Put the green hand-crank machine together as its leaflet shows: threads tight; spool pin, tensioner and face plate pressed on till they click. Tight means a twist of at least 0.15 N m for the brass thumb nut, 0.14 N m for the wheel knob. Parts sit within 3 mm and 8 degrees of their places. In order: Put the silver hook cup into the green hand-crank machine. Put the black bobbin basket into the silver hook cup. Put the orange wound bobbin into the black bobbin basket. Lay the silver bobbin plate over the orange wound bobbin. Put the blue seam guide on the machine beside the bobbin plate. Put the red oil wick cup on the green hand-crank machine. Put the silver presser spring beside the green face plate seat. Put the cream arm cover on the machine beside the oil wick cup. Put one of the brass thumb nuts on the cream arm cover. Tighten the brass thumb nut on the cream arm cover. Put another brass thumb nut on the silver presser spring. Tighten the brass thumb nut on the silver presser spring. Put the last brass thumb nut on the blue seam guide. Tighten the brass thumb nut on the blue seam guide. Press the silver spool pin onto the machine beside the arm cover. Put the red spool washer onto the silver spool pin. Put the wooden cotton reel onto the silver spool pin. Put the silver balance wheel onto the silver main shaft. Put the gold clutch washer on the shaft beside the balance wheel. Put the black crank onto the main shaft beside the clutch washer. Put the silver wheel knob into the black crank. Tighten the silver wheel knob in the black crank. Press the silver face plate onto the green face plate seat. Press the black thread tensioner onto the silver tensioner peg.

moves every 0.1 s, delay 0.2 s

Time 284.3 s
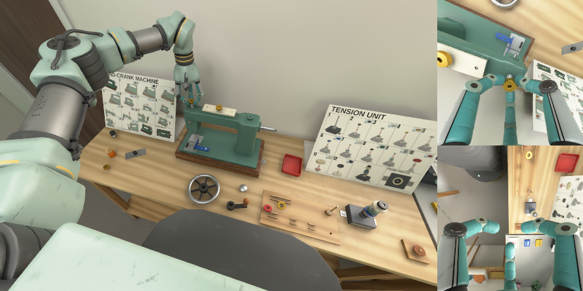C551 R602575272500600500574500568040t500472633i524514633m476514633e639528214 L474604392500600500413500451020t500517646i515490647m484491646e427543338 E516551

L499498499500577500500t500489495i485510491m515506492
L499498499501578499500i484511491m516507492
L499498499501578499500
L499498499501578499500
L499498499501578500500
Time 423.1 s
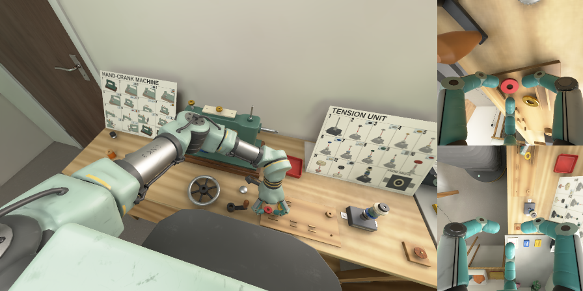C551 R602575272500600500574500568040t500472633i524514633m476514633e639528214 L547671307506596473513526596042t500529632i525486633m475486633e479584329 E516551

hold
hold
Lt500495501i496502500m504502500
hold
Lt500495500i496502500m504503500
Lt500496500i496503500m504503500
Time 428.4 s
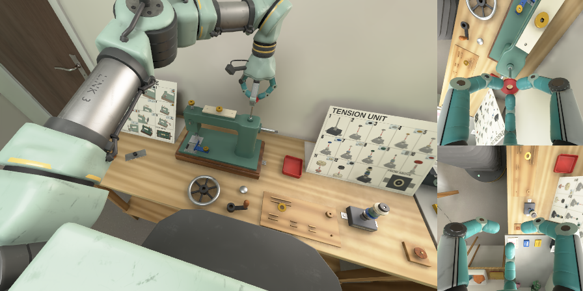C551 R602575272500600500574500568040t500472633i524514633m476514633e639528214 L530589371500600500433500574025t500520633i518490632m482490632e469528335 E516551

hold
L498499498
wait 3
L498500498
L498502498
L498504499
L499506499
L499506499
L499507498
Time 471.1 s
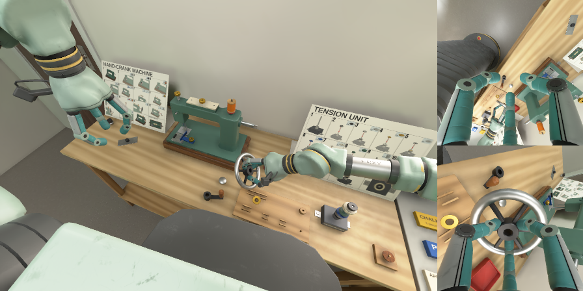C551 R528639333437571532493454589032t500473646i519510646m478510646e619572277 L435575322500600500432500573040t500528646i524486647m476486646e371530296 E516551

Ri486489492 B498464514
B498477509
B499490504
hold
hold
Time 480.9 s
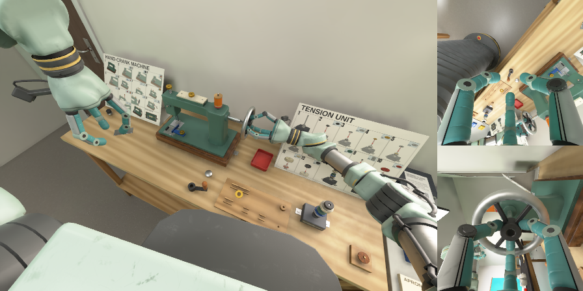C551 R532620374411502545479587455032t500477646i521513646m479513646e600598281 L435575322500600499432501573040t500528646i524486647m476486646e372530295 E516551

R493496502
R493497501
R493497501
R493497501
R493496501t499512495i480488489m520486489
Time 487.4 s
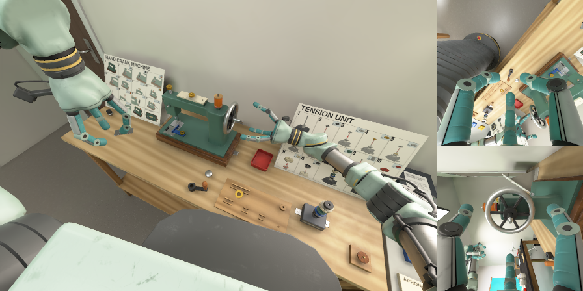C551 R533620374411502545479587455142t500421648i569540648m432540648e601598281 L435575322500600499432501573040t500528646i524486647m476486646e372530295 E516551

Rt500501500
Re494508499
Re491513497
Re489517496
Re488517496
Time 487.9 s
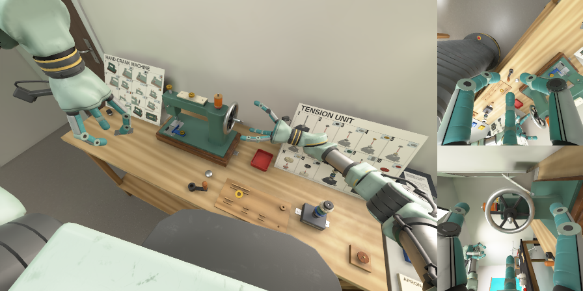C551 R533620374411502545479587455142t500418646i571541647m430541647e600598281 L435575322500600499432501573040t500528646i524486647m476486646e372530295 E516551

Re487517496
Re486516497
hold
hold
hold
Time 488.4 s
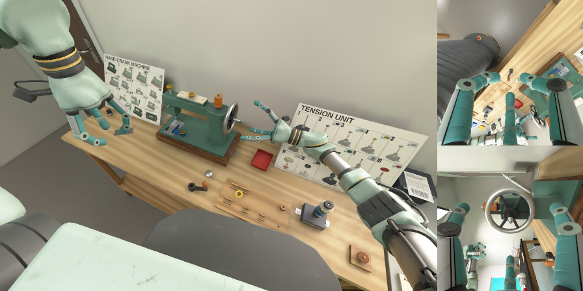C551 R533620374411502545479587455142t500418646i571541647m430541647e597605278 L435575322500600499432501573040t500528646i524486647m476486646e372530296 E516551

hold
hold
R500499496502500498500t500506501i496498500m504497500
R499500493503500495500t500513501i490494500m510494500
R498502488507501490500t500512500i491495499m510494500
R497503484509501486500t500509499i492495499m509495499
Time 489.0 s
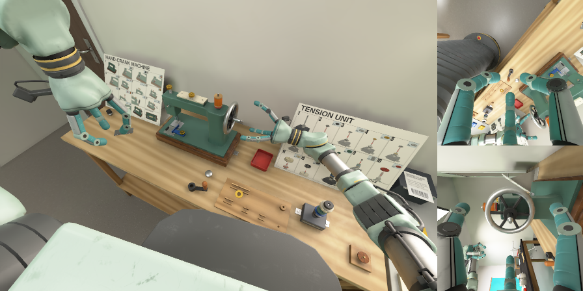C551 R533620374411502545479587455142t500419647i569540647m431540647e596606278 L435575322500600499432501573040t500528646i524486647m476486646e372530296 E516551

R497505481512501482500t500505499i491495499m509495499
R496505480513500480500t500505500i490494500m510494500
R496505480514499479500t500505500i490494500m511494500
R496505481514499478500t500507500i489494500m511494500
R496505481514498478500t500508500i490494500m510494500
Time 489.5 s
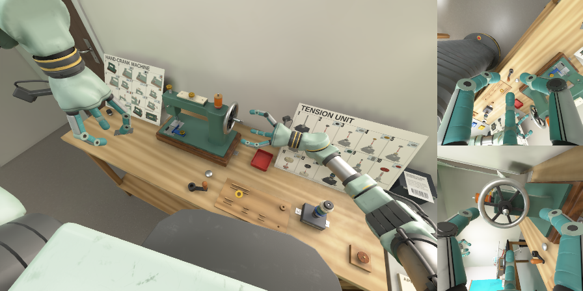C551 R532623369413514547496594466109t500435647i554531647m447531646e602606273 L435575322500600499432501573040t500528646i524486647m476486646e372530296 E516551

R496505481513497478500t500508500i490494499m510494497
R496505480513496478500t500508500i490494494m510494493
R496505480513496477500t500509500i490494490m511494489
R496505480513495477500t500509500i489494488m511494489
R497505481512494477500t500512494i496498494m504498494
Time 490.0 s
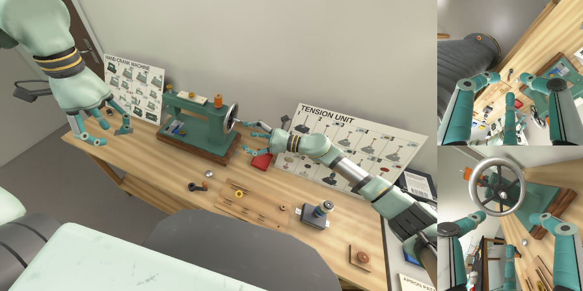C551 R530626362418531549526595483076t500447647i537522645m464521643e610600270 L435575322500600499432501573040t500528646i524486647m476486646e372530296 E516551

R496505481511493478500t500512490i496498496m503498497
R496506481511493478500t500512488i497498498
R495506481511492478500t500509494i498499498
R496506481511491477500t500504501i493496497m507496497
R496506481510491477500t500498502i499500500m501500500
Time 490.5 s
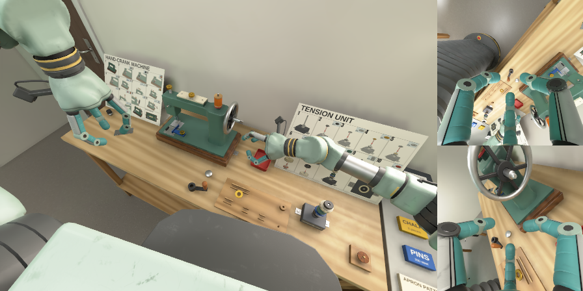C551 R528629355427547549554584500048t500465637i527516633m474515633e616588273 L435575322500600499432501573040t500528646i524486647m476486646e372530296 E516551

R496507481509490477500t500500497
R496507482509490478500t500501497i501500500m499500500
R496508482508489478500t500504497i494496497m506496497
R496508482508488478500t500500499i500499500m500499500
R495508482507488478500t500501499i502502501m497502501
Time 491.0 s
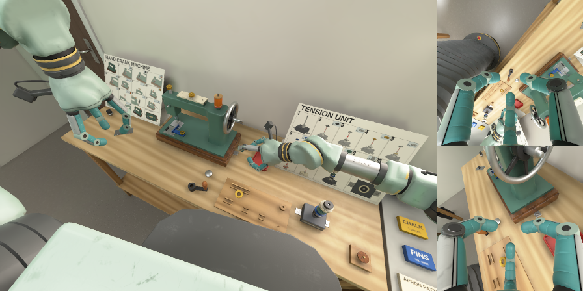C551 R527633348437562548576563518043t500469634i524514632m476514632e617582275 L435575322500600499432501573040t500528646i524486647m476486646e372530296 E516551

R495508482507487478500
R496508483506487478500
R495508483505486478500
R496509483504486478500
R496509483504485478500i501500500
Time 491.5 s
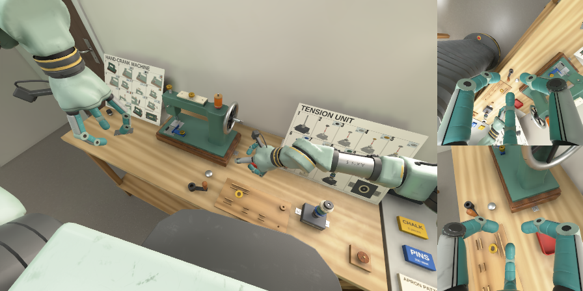C551 R525637342450574545586536537042t500471633i525515632m475515632e614577281 L435575322500600499432501573040t500528646i524486647m476486646e372530296 E516551

R496509483504485479500
R496509483503484479500
R496510483502484479500
R496510484501484479500
R496511484500483480500
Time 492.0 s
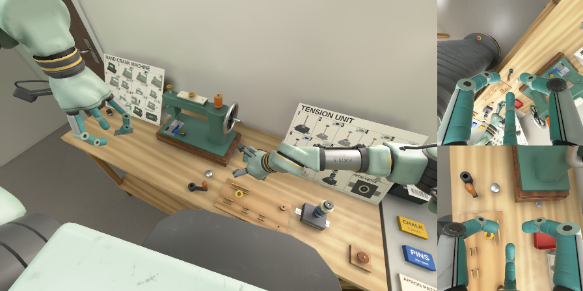C551 R524641335465584540583509555043t500471633i526515632m474515632e607570289 L435575322500600499432501573040t500528646i524486647m476486646e372530296 E516551

R496511485500483480500
R496512485499483480500
R496512485498483480500
R496512485497482481500
R496512485497482481500
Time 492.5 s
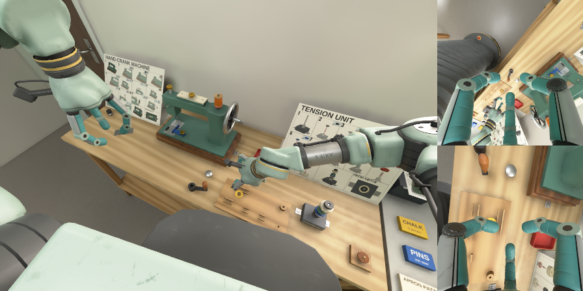C551 R522646330481592534568487572043t500471633i526515632m474515632e596562298 L436575322500600499432501573040t500528646i524486647m476486646e372530296 E516551

R497512486496482482500
R497513486496482482500
R497514487495482482500
R497515488494483483500
R498516490494484486500
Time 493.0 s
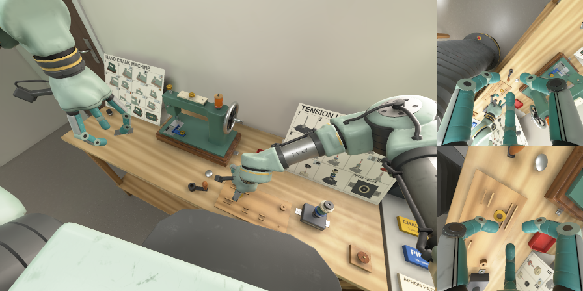C551 R521652324497596527544477587043t500471633i526515632m474515632e582557305 L436575322500600499432501573040t500528646i524486647m476486646e372530296 E516551

R499516493496488489500
R501515496497492493500
R501512498
R502508499
R501504499
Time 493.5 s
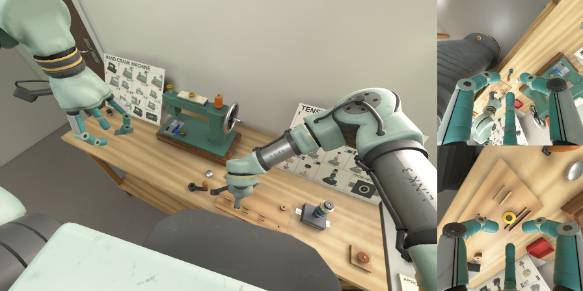C551 R520658321510597521522477595043t500471633i526515632m474515632e569556308 L436575322500600499432501573040t500528646i524486647m476486646e373530296 E516551

hold
hold
hold
hold
hold
hold
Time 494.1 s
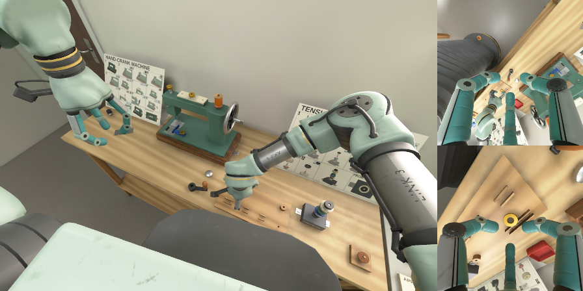C551 R521661321511597521520477595043t500471633i526515632m474515632e568558308 L436575322500600499432501573040t500528646i524486647m476486646e373530296 E516551

hold
hold
R501499500
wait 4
R500502499
R500506500501500500500
R501513501
R502519503
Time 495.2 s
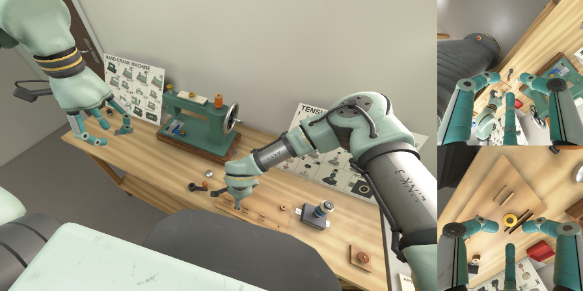C551 R521661321511597521520477595043t500471633i526515632m474515632e568558308 L436575322500600499432501573040t500528646i524486647m476486646e373530296 E516551

R502523504
R502523504501499500500
R502518503
R502512502
R502507500
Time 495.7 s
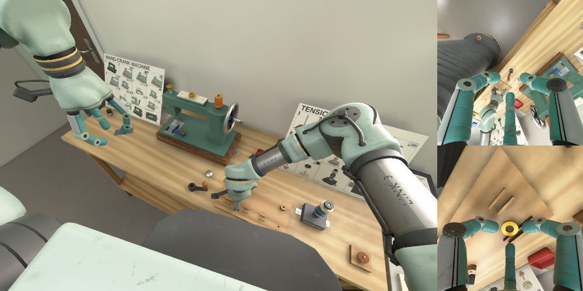C551 R521669323511597521520477595043t500471633i526515632m474515632e567564308 L436575322500600499432501573040t500528646i524486647m476486646e373530296 E516551

hold
hold
Rt500499501
hold
Rt500505501i496498500m504498500
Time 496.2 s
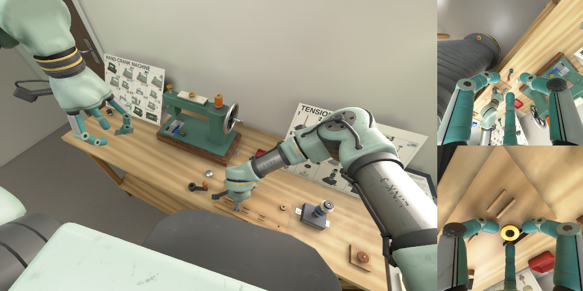C551 R521671324511597521519477595043t500472632i526515632m474515632e567566308 L436575322500600500432500573040t500528646i524486647m476486646e373530296 E516551

hold
Ri496498500m504497500
Rt500504500i496497500m504497500
Ri496497500m504497500
Rt500503500i496497500m504498500
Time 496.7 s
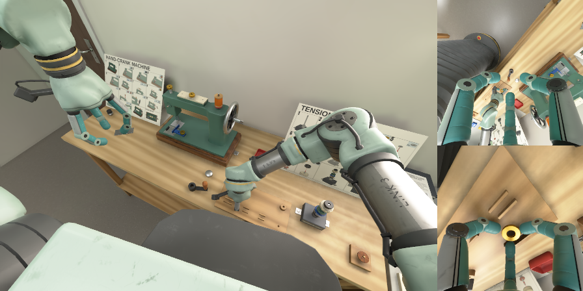C551 R521671323511597521519477595035t500475633i522513632m478513632e567566308 L436575323500600500432500573040t500528646i524486647m476486646e373530296 E516551

Rt500504500i496498500m504498500
Ri500501500m500501500
Rt500504500
Rt500499500i499500500m501500500
Rt500501499i496497498m504497498
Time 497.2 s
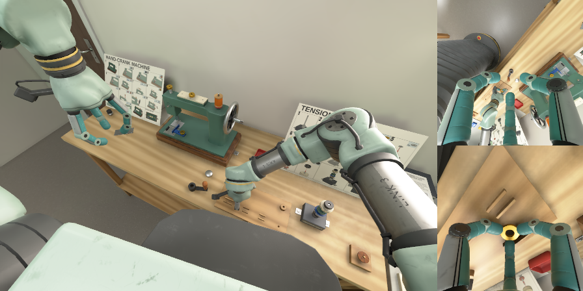C551 R521671324511597522519477595027t500478632i519511632m481511632e567566308 L436575323500600499432501573040t500528646i524486647m476486646e373530296 E516551

Rt500502498i494496497m506496497
Rt500502499i495497498m505497498
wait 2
R501499499
R501497499
R501491497
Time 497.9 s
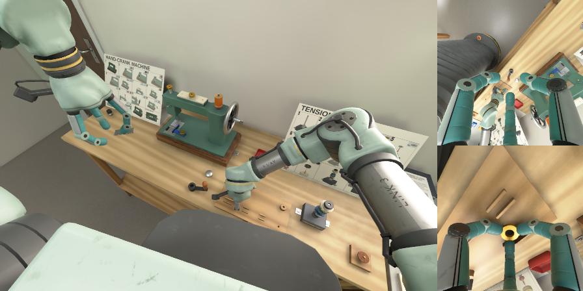C551 R521671324511597522519476595026t500478632i518510632m482510632e567567308 L436575322500600499432501573040t500528646i524486647m476486646e373530296 E516551

R502483496501500502500
R506472495502499505500t500504498i495498497
R512464495504498509500i494497497m506497497
R520457496507496513500t500505498i493497496m506496496
R526454497509495517500m507496496
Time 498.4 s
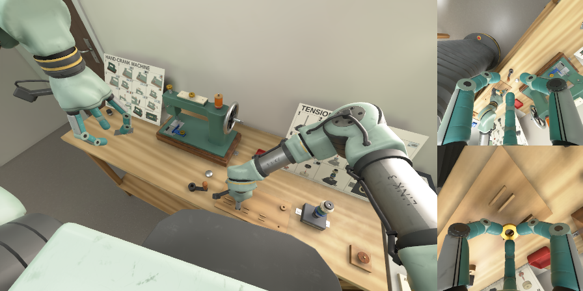C551 R522666323508597523519476595026t500478632i518510632m482510632e569563307 L436575322500600499432501573040t500528646i524486647m476486646e373530296 E516551

R530452498510495520500
R532451498510494522500t500505497e588486459
R532450497510494522500e592496447
R532450497510494522500e590507436
R532450498511494522500e584511428
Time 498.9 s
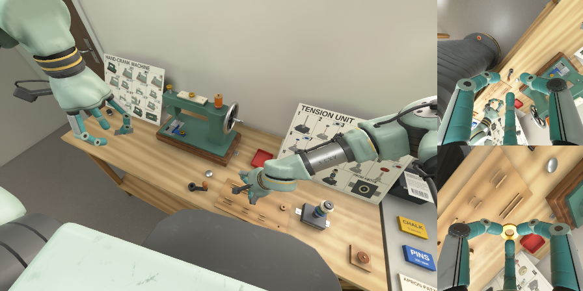C551 R531649322484593534520469593026t500478632i518510632m482510632e594553299 L436575322500600499432501573040t500528646i524486647m476486646e372530296 E516551

R533451499511494522500e572508426
R532453499511494521500
R530456499510494520500
R524464499508496516500
R517473500506497512500
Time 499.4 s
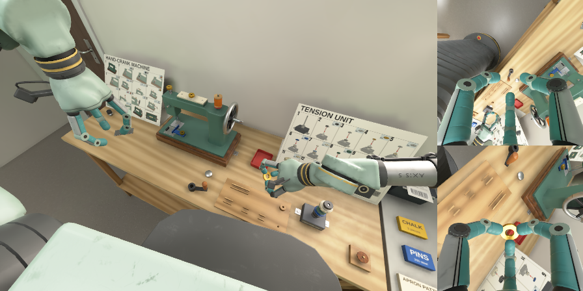C551 R542630322456578544522462590026t500478632i518510632m482510632e625556273 L435575322500600499432501573040t500528646i524486647m476486646e372530296 E516551

R510484500
R505492499502499504500
R501496499
hold
hold
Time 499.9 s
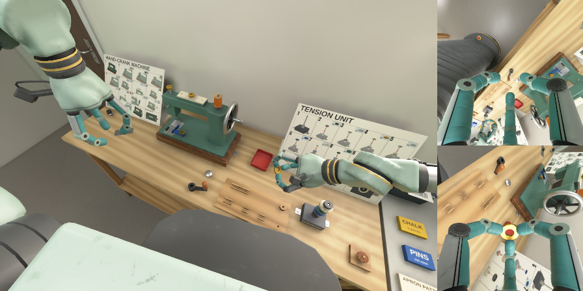C551 R548621323445569547524459588026t500478632i518510632m482510632e634552259 L435575323500600499432501573040t500528646i524486647m476486646e372530296 E516551

Ri493496496m506495496
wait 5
B500503500
B502513500
R498499499 B504528501
B506541501
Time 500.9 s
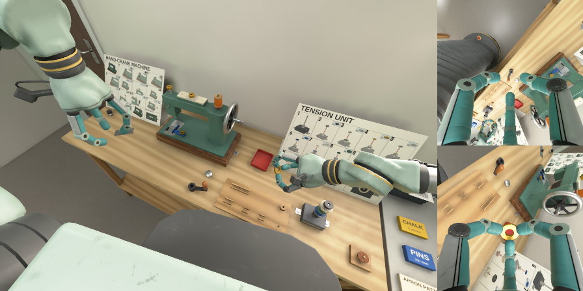C551 R547621323444568547525459588026t500478632i518510632m482510632e633552259 L435575323500600500432500573040t500528646i524486647m476486646e371530296 E516551

B507549501
B508553502
B507552502
B506546501
B505535500
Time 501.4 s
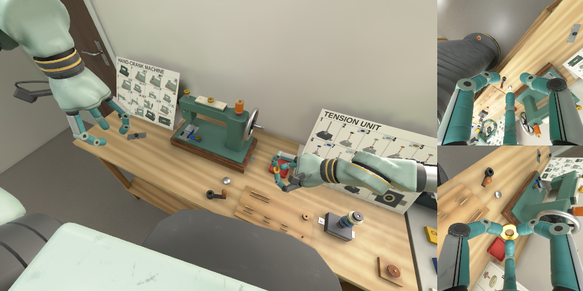C551 R547621323445569547524459588026t500478632i518510632m482510632e637552258 L435576323501600499432501573040t500528646i524486647m476486646e375531294 E516551

B503521501
hold
hold
hold
hold
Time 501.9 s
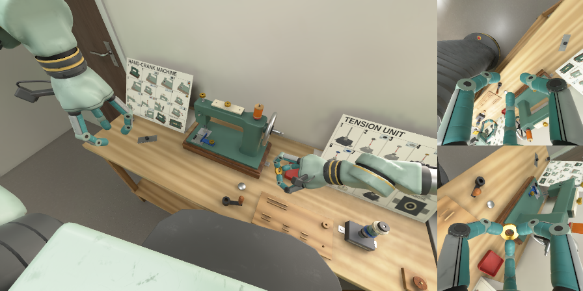C551 R549621322445568547524459588026t500478632i518510632m482510632e636552257 L437575322500600499432501573040t500528646i524486647m476486646e374529296 E516551

hold
Rm506494496
hold
hold
hold
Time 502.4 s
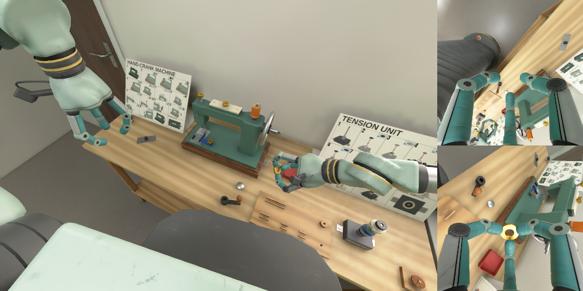C551 R547621323444568547524459588026t500478632i518509632m482509632e634552259 L435575323500600499432501573040t500528646i524486647m476486646e372530296 E516551

R502494498499501502500
R501488499498503504500
R501476501495507509500
R502466501493510513500
R503458502490512516500
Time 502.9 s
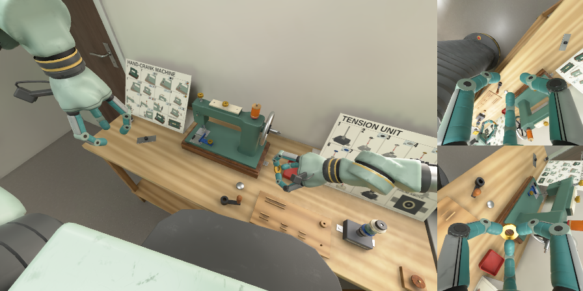C551 R547620323444568547527461588026t500478633i518509632m482509632e634552259 L435575323500600499432500573040t500528646i524486647m476486646e372530296 E516551

R503453502489513518500
R504451502488513519500
R504450503488513519500e503473486
R504450503488513519500e503476485
R504450504488512519500
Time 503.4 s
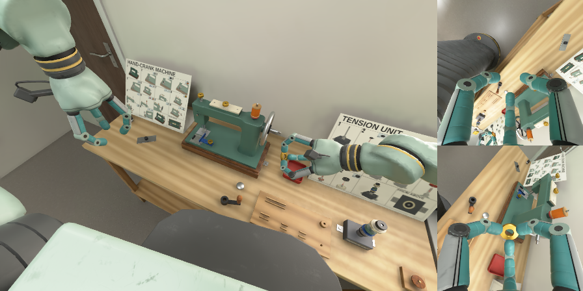C551 R548603324437561548548481586026t500478633i518509632m482509632e636544253 L435575323500600499432501573040t500528646i524486647m476486646e372530296 E516551

R504450504487512520500
R505450505487511520500
R506451505486511520500
R507451506486510520500
R509452508485510520500
